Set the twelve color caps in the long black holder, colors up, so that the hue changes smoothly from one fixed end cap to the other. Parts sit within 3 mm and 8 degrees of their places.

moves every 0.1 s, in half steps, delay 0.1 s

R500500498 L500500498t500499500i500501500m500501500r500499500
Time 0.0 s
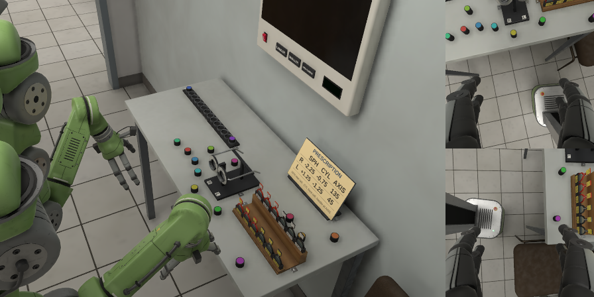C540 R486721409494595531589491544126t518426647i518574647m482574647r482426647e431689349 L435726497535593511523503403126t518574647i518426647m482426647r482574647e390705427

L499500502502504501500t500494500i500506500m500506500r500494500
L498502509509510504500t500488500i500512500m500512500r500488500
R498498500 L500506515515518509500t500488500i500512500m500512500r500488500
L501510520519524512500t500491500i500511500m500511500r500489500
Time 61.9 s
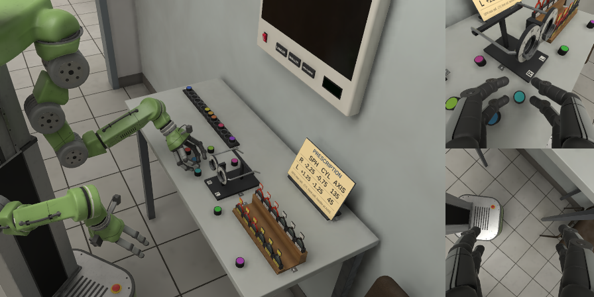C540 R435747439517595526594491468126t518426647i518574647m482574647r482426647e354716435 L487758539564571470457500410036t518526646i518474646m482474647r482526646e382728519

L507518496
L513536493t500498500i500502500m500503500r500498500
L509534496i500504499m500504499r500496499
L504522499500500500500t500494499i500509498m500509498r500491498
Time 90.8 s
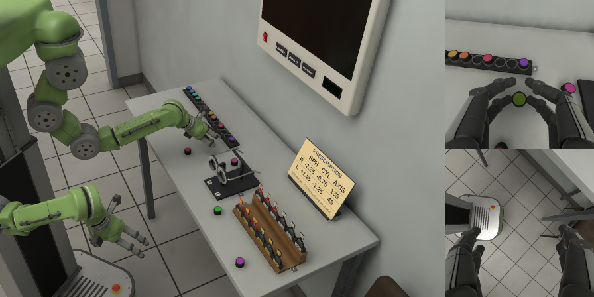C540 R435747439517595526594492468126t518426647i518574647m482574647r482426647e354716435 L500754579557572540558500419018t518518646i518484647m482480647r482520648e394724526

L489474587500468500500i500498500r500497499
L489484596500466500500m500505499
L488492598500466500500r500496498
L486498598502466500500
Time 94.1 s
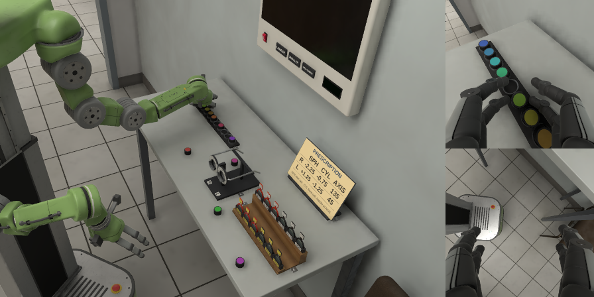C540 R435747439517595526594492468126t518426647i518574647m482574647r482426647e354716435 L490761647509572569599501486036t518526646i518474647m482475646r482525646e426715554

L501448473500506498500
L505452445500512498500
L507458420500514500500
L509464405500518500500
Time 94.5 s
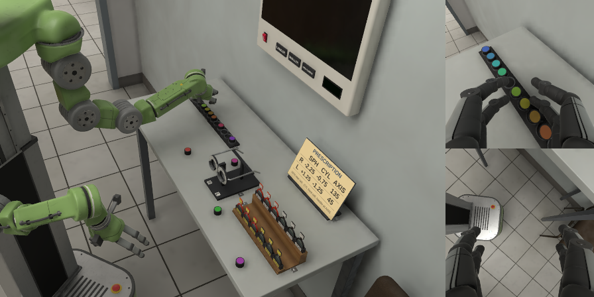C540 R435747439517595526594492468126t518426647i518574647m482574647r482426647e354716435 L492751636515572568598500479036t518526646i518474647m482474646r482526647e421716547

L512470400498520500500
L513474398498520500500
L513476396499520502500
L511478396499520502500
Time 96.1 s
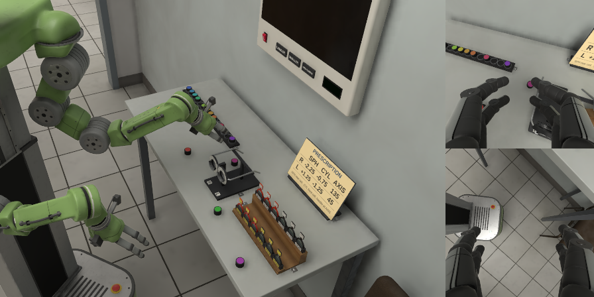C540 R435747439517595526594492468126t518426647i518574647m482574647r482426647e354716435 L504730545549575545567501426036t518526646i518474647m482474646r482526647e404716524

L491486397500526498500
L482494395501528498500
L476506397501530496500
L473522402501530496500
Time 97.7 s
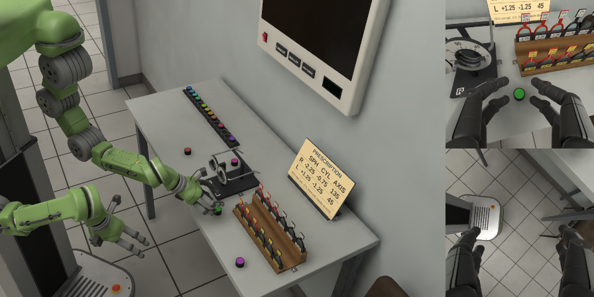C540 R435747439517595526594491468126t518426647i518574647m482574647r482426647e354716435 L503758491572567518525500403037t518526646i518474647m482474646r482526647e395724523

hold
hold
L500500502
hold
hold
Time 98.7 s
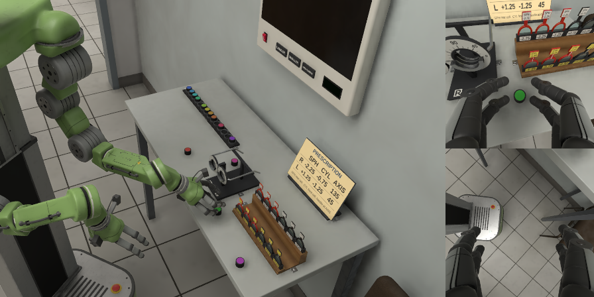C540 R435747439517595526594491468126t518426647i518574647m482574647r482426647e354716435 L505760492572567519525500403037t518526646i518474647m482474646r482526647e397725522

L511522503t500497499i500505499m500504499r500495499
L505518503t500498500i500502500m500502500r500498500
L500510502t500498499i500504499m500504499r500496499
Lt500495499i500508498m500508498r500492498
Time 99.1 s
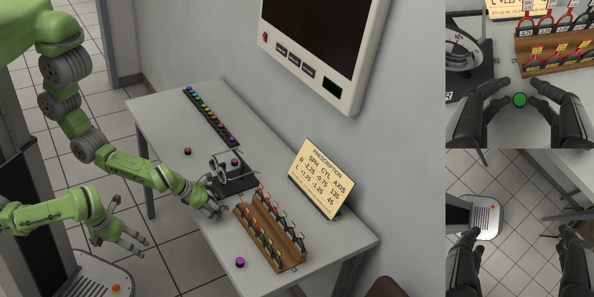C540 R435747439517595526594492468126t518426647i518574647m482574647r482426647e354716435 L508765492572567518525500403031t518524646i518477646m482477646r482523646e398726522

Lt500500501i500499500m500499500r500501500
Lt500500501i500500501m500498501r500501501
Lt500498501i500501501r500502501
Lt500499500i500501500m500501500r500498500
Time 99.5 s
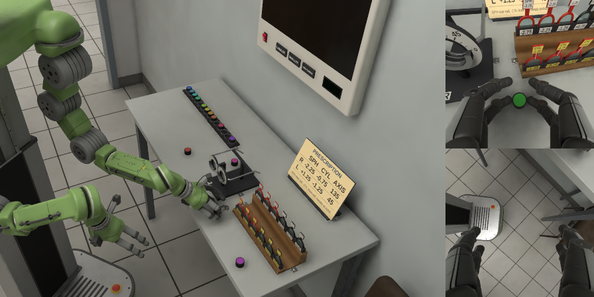C540 R435747439517595526594492468126t518426647i518574647m482574647r482426647e354716435 L508765492572567518525500403027t518522647i518479646m482477646r482522647e398726522

Lt500495498i500507498m500508498r500492498
Lt500497500i500501500m500504500r500496500
Lt500499500m500500501r500499500
Lt500498500i500503499m500504499r500495498
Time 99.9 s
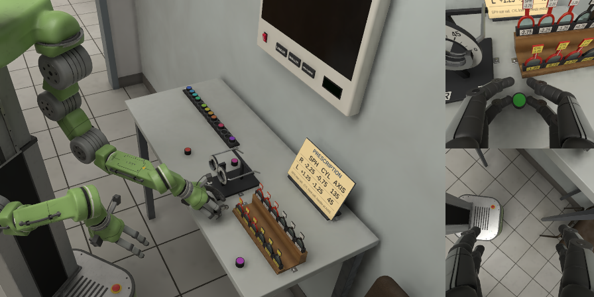C540 R435747439517595526594492468126t518426647i518574647m482574647r482426647e354716435 L508765492572567518525500403020t518518646i518483646m482479646r482520647e398726522

Lt500494498i500509497m500510496r500489496
L498494499t500493497i500511496m500512495r500488495
L485474498
L472454495t500498499r500489496
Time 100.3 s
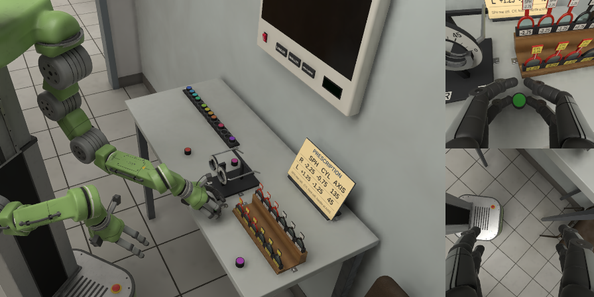C540 R435747439517595526594492468126t518426647i518574647m482574647r482426647e354716435 L507763492572567518525500403004t518512644i518492643m482480645r482518646e397725522

L463440501i500501500m500511497
L462432512499500502500
L470422528499494504500
L478412545500488506500t500506503i500489504m500502501r500500501
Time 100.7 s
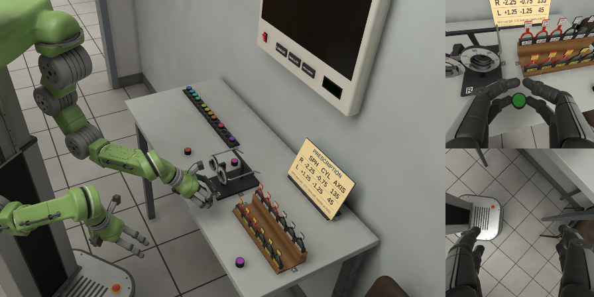C540 R435747439517595526594492468126t518426647i518574647m482574647r482426647e354716435 L499748494571568519526500403003t518512643i518493642m482480646r482518645e393722525

L492412558498484507500
L506418566498482507500m500503501r500499502
L517424576498478509500m500504500
L521436585500476506500r500497500
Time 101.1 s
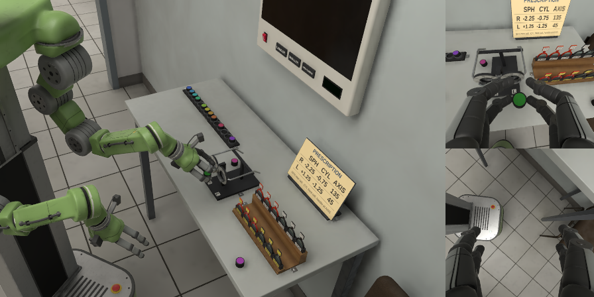C540 R435747439517595526594492468126t518426647i518574647m482574647r482426647e354716435 L500731509564573526538499408019t518517646i518483646m482480648r482520648e397717523

L522456594499474504500m500504499
L519476600499472502500m500504499r500496498e531492498
L514490604500472502500e524498504
L508500607500472502500m500505498r500495498e518500508
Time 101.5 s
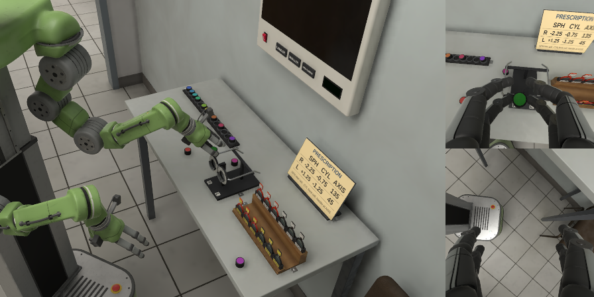C540 R435747439517595526594492468126t518426647i518574647m482574647r482426647e354716435 L504725531555575537556500417019t518517646i518482646m482480648r482520647e403715523

Re500498500 L502510605502474500500e511506510
L497516604501474498500m500506498r500495498
L491520603501476498500r500494498
L487522602503478497500
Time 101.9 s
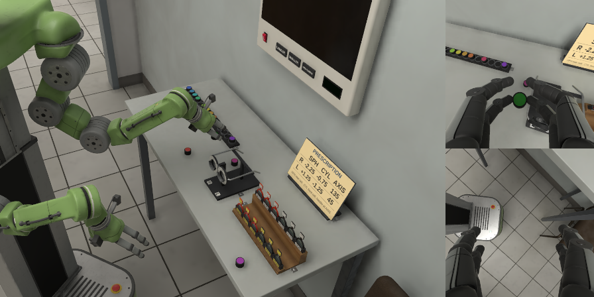C540 R435747439517595526594492468126t518426647i518574647m482574647r482426647e354716435 L504728554548575547570500429019t518517646i518482646m482481647r482520647e405716525

L485524603503478497500m500506498
L485524603503478497500r500493498
L483524603506478499500
L480526602506478499500m500507498
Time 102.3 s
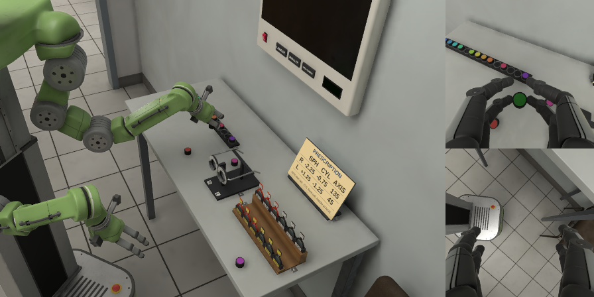C540 R435747439517595526594492468126t518426647i518574647m482574647r482426647e354716435 L500733577540573556581500442019t518517646i518482646m482481647r482520647e406718528

L482526599503480497500r500492498
L482526601503480497500
L480524602505480497500
L480524602505480497500m500507497r500492497
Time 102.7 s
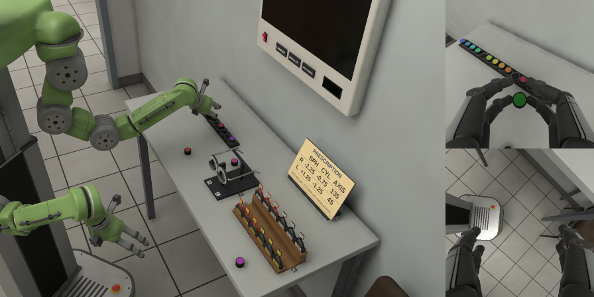C540 R435747439517595526594492468126t518426647i518574647m482574647r482426647e354716435 L496739600532571563589500455019t518517646i518482646m482481647r482520647e409719532

L482524601504480499500r500491497
L482522601504478499500m500508497
L480522600506478499500
L482524599506480499500
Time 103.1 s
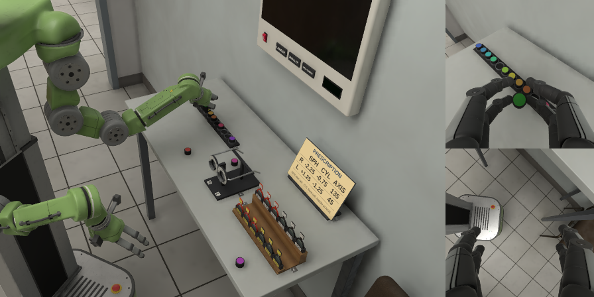C540 R435747439517595526594492468126t518426647i518574647m482574647r482426647e354716435 L492744622521569569595500470019t518517646i518482646m482481647r482519647e415719540

L482524601504480499500r500491497
L482524599504480499500m500509497
L484528593504482499500
L486532582503484497500m500510497r500490497
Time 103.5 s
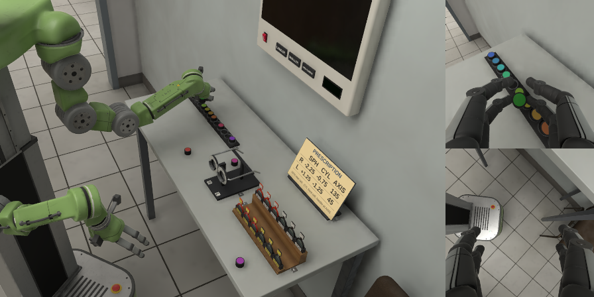C540 R435747439517595526594491468126t518426647i518574647m482574647r482426647e354716435 L488750644511568573599501485019t518517646i518482646m482481647r482519647e422716550

L488532561503488497500
L493532539502492500500
L496530517
L497524505m500511497
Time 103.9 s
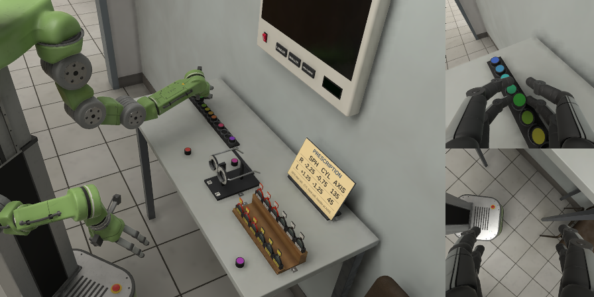C540 R435747439517595526594491468126t518426647i518574647m482574647r482426647e354716435 L487757654506567574600500491019t518517646i518482646m482481647r482519647e426715556

L500512498
Lr500489497
hold
Lm500511497
hold
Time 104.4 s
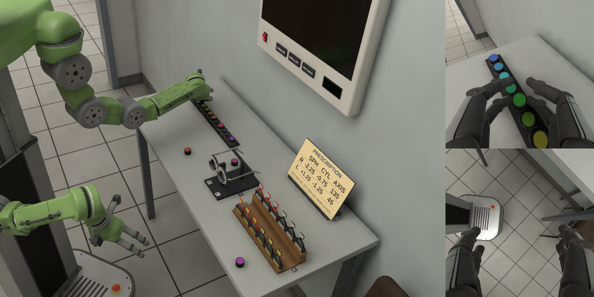C540 R435747439517595526594492468126t518426647i518574647m482574647r482426647e354716435 L487759654507567574600500491019t518517646i518482646m482481647r482519647e426715556

Lm500512497
L496498499r500488496
hold
Lm500512496
L498496499
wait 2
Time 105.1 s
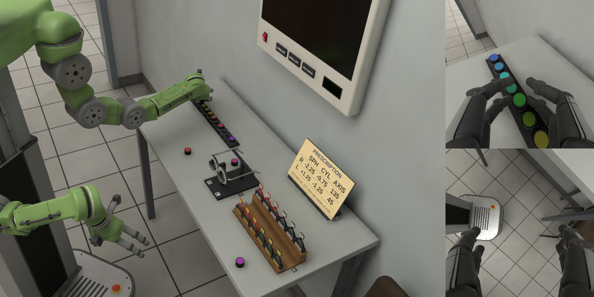C540 R435747439517595526594492468126t518426647i518574647m482574647r482426647e354716435 L487759654507567574600500491019t518517646i518482646m482481647r482519647e425715556

Lm500513495r500487495
L498500499
L498506499
L498512499t500502500i500498500m500511495r500489495
L498514499
L498514499t500506500i500494500m500506496r500493496
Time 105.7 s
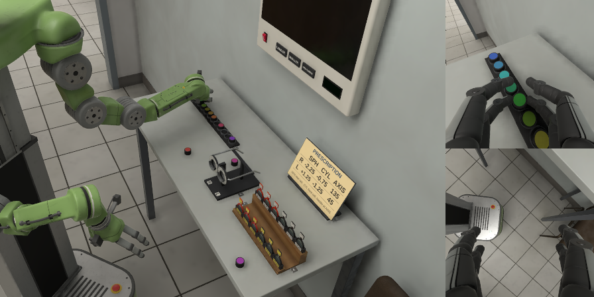C540 R435747439517595526594492468126t518426647i518574647m482574647r482426647e354716435 L487761654507567574600500491021t518518646i518481646m482481647r482519646e425716556

L498508499t500507500i500493500m500503497r500497497
L498502499m500502497r500498497
Lm500501498r500499498
Lm500500499r500500499
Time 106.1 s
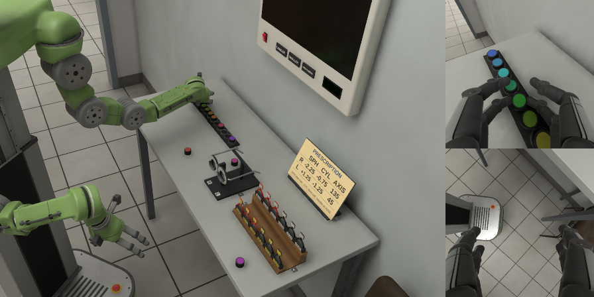C540 R435747439517595526594492468126t518426647i518574647m482574647r482426647e354716435 L487763654507567574600500491035t518525646i518475646m482480645r482520644e425716556

Lm500499500r500501500
Lm500498501r500502501
Lm500497501r500503501
L498486499m500496502r500504502
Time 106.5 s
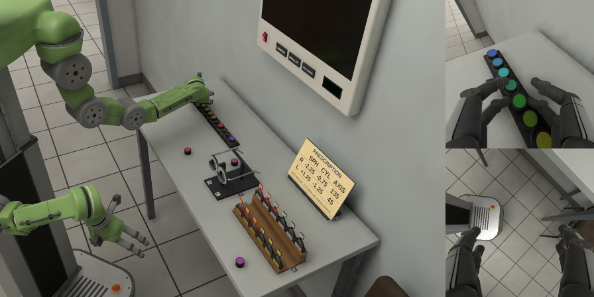C540 R435747439517595526594492468126t518426647i518574647m482574647r482426647e354716435 L487763654507567574600500491036t518526646i518474646m482478645r482521644e425716556

L498462499r500504502
L497450486500506500500m500497501
L494454467500516500500
L489466447498526500500
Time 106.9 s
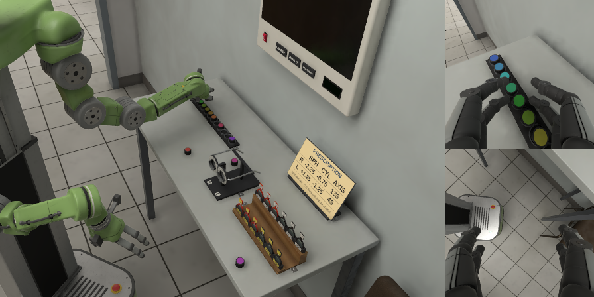C540 R435747439517595526594492468126t518426647i518574647m482574647r482426647e354716435 L486756652509567574599500487036t518526646i518474646m482475646r482525647e422717553

L487480433498534500500
L488490427498536500500
L489494424498538500500
L490496426498538500500
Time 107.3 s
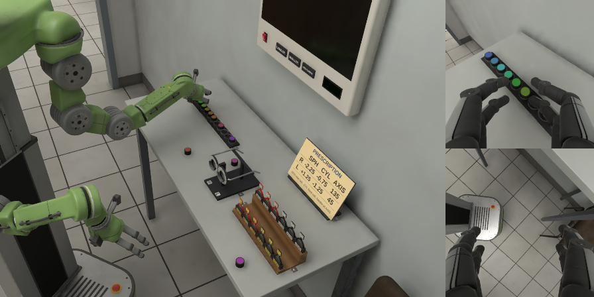C540 R435747439517595526594492468126t518426647i518574647m482574647r482426647e354716435 L485752637527568568593500463036t518526646i518474646m482474646r482525647e410721542

L490498426498538500500
L490498426496538501500
L487500425496538501500
L487500425498538500500
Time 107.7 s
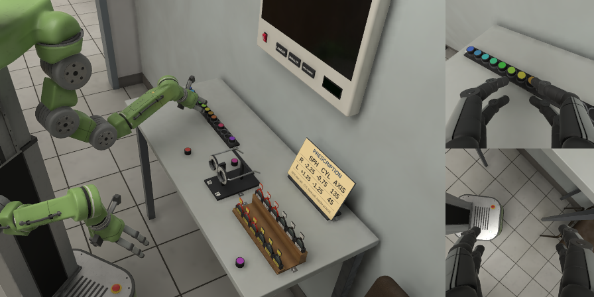C540 R435747439517595526594492468126t518426647i518574647m482574647r482426647e354716435 L483752620544570557579500438036t518526646i518474646m482474646r482525647e399723532

L489500424498540500500
L489502424499540502500
L489502424499538502500
L489502424496538501500
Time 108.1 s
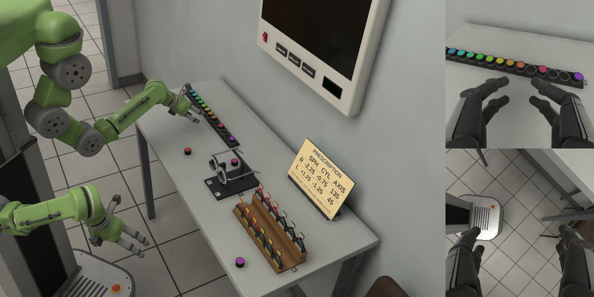C540 R435747439517595526594492468126t518426647i518574647m482574647r482426647e354716435 L482752603557571541558501418036t518526646i518474646m482474646r482525647e390722524

L489502424496540501500
L489504424499538502500
L491506424499538502500
L490508426499538502500
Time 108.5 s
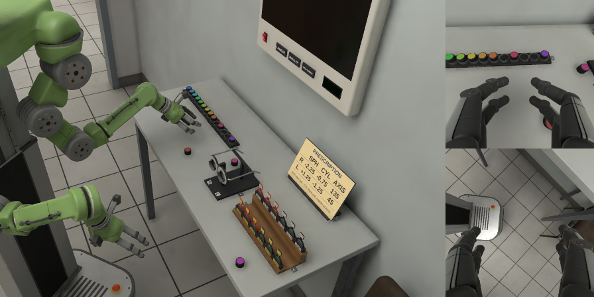C540 R435747439517595526594492468126t518426647i518574647m482574647r482426647e354716435 L480752586565572523533501405036t518526646i518474646m482474646r482525647e384721518

L489510433499536502500
L492518442496530501500
L495526456498524500500
L495524472498516500500
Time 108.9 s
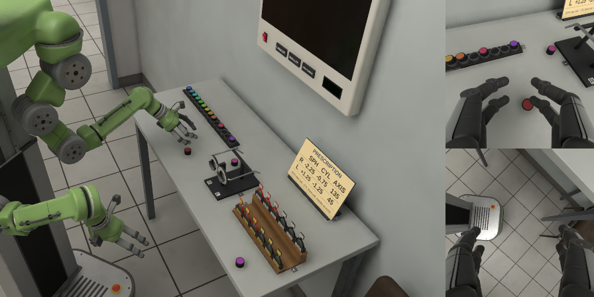C540 R435747439517595526594491468126t518426647i518574647m482574647r482426647e354716435 L478755572568573506509500400036t518526646i518474646m482474646r482525647e381721515

L497512488
hold
hold
hold
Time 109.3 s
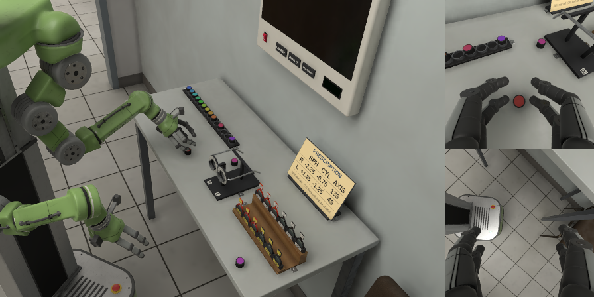C540 R435747439517595526594491468126t518426647i518574647m482574647r482426647e354716435 L478758570568573503504500400036t518526646i518474646m482474646r482525647e381721514

hold
hold
L500500502
hold
L498500500
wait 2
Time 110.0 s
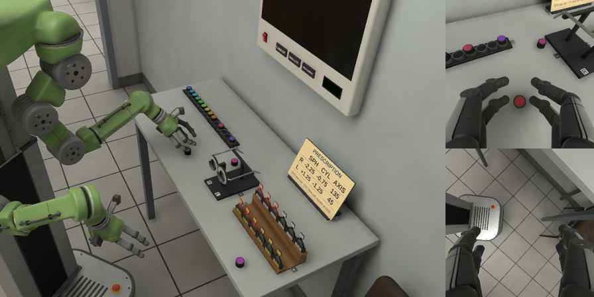C540 R435747439517595526594491468126t518426647i518574647m482574647r482426647e354716435 L478758570568573503504500400036t518526646i518474646m482474646r482525647e381721514

L498518500
L498536500t500498500i500502500m500502500r500498500
L500536500i500504499m500504499r500496499
L500524500t500494499i500509498m500509498r500490498
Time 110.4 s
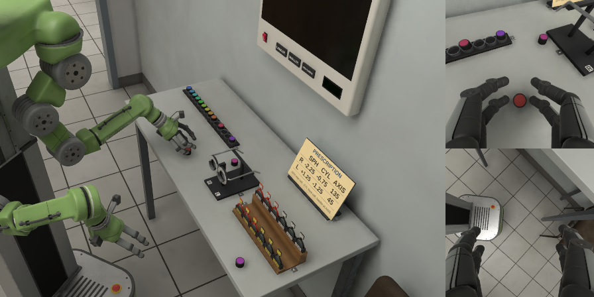C540 R435747439517595526594491468126t518426647i518574647m482574647r482426647e354716435 L478764570568573502504500400033t518524646i518475646m482475646r482524647e381722514

L498512499t500499500i500501500m500501500r500499500
Lt500496499i500505499m500504499r500495499
Lt500502500i500497501m500497501r500504501
Lt500499501i500500501m500500501r500499501
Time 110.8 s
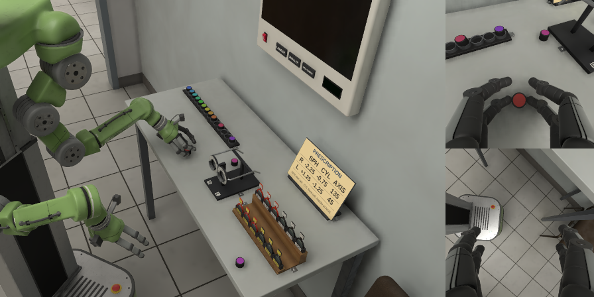C540 R435747439517595526594491468126t518426647i518574647m482574647r482426647e354716435 L478765570568573503504500400027t518522646i518479646m482478646r482521646e381722514

Lt500501501i500499501r500500501
Lt500496499i500506499m500506499r500493498
Lt500491497i500512496m500512496r500487496
Lt500497500i500502500m500500501r500499500
Lt500499500i500501500m500504499r500496499
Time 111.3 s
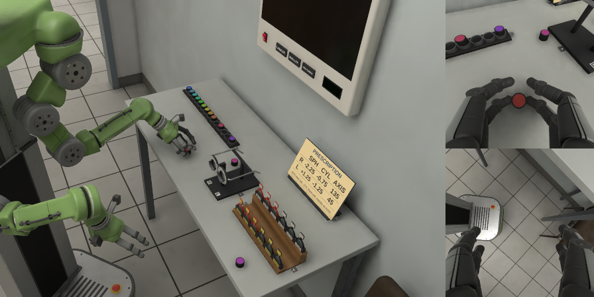C540 R435747439517595526594491468126t518426647i518574647m482574647r482426647e354716435 L478765570568573503504500400013t518516645i518486644m482480646r482519646e380722514

Lt500499500i500502500m500509498r500491498
Lt500495498i500508497m500514495r500487495
L500494500
L500476500
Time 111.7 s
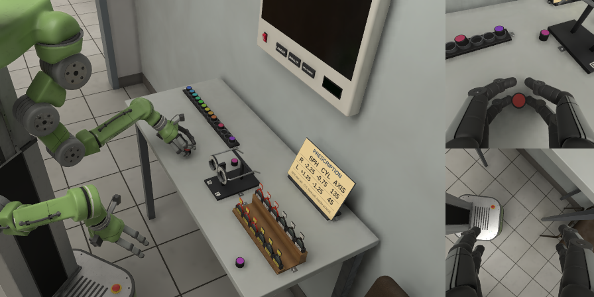C540 R435747439517595526594491468126t518426647i518574647m482574647r482426647e354716435 L478765570568573503504500400007t518513644i518490643m482480646r482518646e381722514

L501456504500502500500t500505503i500492504m500502501r500500501
L511444520500508500500
L525446541500514500500m500503501
L541460564500522500500i500496501m500504499
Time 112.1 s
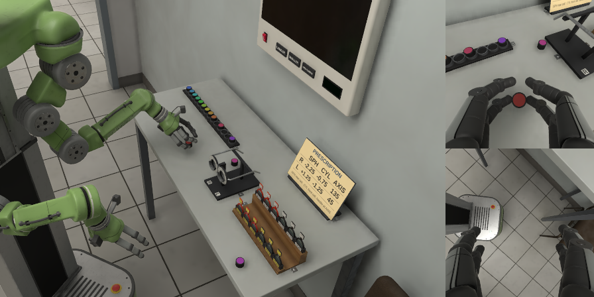C540 R435747439517595526594491468126t518426647i518574647m482574647r482426647e354716435 L481754574568573499498500400018t518518647i518484647m482480648r482520647e386721519

L551474580500528500500m500504499
L555486589500530500500m500504499r500497499
L556494591500528500500m500504499r500496499
L554498590502528500500
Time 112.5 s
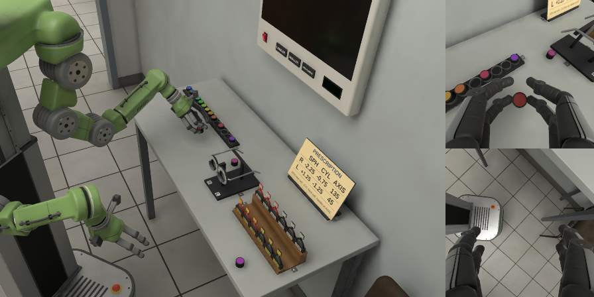C540 R435747439517595526594491468126t518426647i518574647m482574647r482426647e354716435 L493751592566573484477499403020t518518647i518482647m482480647r482520647e405718542

L553498588502528500500m500505498r500495498
L552504582502526500500
L545510573502524500500
L532520554502518500500m500505498r500495498
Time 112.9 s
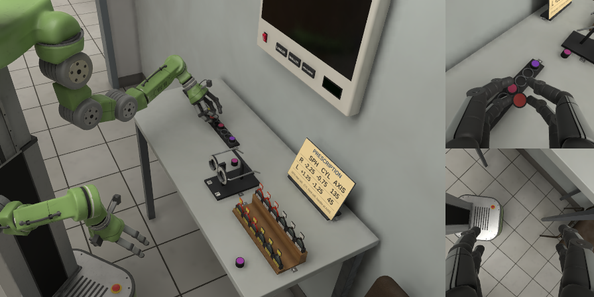C540 R435747439517595526594491468126t518426647i518574647m482574647r482426647e354716435 L504753610562573470456500410020t518518647i518482647m482481647r482520647e421708566

L520530532502512500500m500506498r500494498
L507532513
L499524502
L498514499r500493498
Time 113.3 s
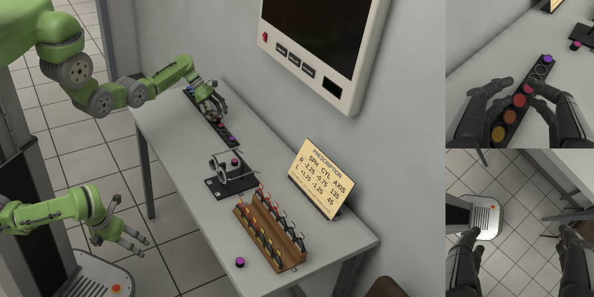C540 R435747439517595526594491468126t518426647i518574647m482574647r482426647e354716435 L507759615560573467451500413020t518518647i518482647m482481647r482520647e425705573

L498504499
Lm500507498
Lr500492498
hold
L498504499
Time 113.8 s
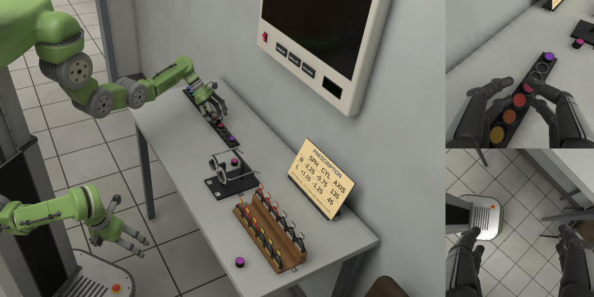C540 R435747439517595526594492468126t518426647i518574647m482574647r482426647e354716435 L507760615560573467452500412020t518518647i518482647m482481647r482520647e425706572

L497510497t500502500i500498500m500506498r500493498
L497514497
L498514499t500502500i500498500m500505498r500494498
L498510500t500507499i500493500m500499498r500500498
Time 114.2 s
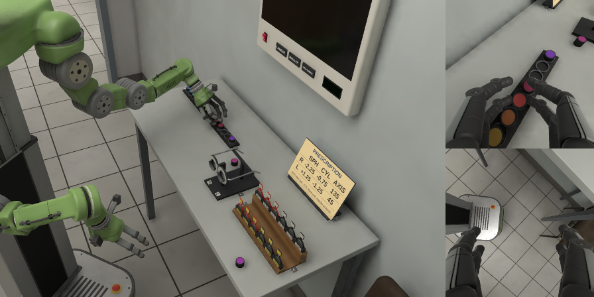C540 R435747439517595526594492468126t518426647i518574647m482574647r482426647e354716435 L507763614560573467452500412024t518520647i518480647m482481647r482520647e425706572

L498504500m500498498r500502498
L498500499t500505500m500497499r500503499
Lm500496500r500503500
Lm500496501r500503500
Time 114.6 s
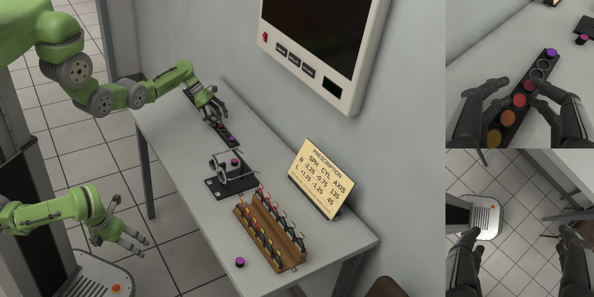C540 R435747439517595526594492468126t518426647i518574647m482574647r482426647e354716435 L507764614560573467452500412036t518526647i518474647m482477645r482523645e425707573

Lm500496501r500503501
Lr500503501
hold
hold
L497496497
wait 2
